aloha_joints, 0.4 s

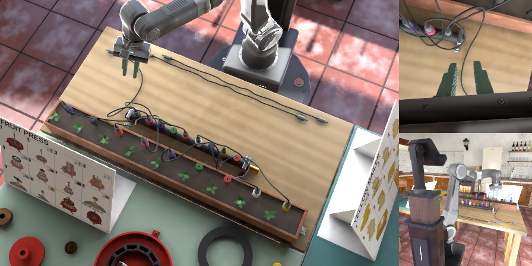R joints 34 21 64 8 74 -47, 497 -336 205, 38 -9 -92, 18 -97 16, 24. Torso joints 216. Base. Camera 1107 190 1519, -34 -16 -92, -36 93 -3
[0.594, 0.359, 1.118, 0.146, 1.292, -0.818, 0.22, 0.216, 0.000, 0.000, 0.000]

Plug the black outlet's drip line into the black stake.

[0.651, 0.433, 1.018, -0.047, 1.479, -1.026, 0.22, 0.216, 0.000, 0.000, 0.000]
